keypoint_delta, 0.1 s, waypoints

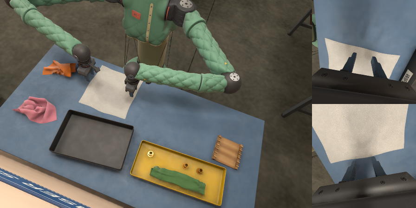R -304 1014 677, 0 100 0, -34 0 -94, 44. L -40 1014 585, 0 100 0, -34 0 -94, 44. Base. Camera 1089, 8 89 45, 100 -9 0

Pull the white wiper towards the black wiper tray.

R498514500501501500501501500 L499513499500501500500501501 B500499500
